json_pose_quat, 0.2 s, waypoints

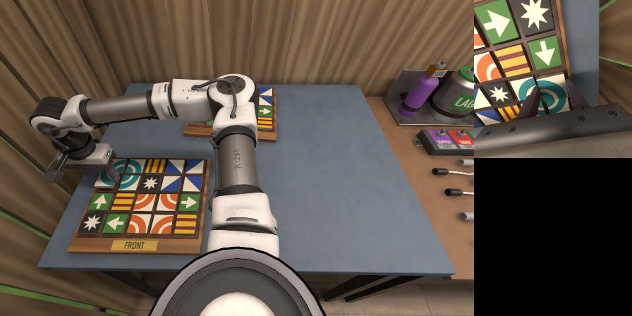R 598 368 55, 1 0 -100, 1 100 0, 49. Base. Head 0 52. Camera 245 0 594, 62 0 -79, 0 -100 0
{"arm": {"position": [0.598, 0.368, 0.055], "rotation": [0.004, 0.005, 1.000, 0.001], "gripper": 0.049}, "base": [0.000, 0.000, 0.000], "head": [0.001, 0.907]}

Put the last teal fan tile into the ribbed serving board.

{"arm": {"position": [0.595, 0.371, 0.050], "rotation": [0.004, 0.008, 1.000, 0.001], "gripper": 0.039}}
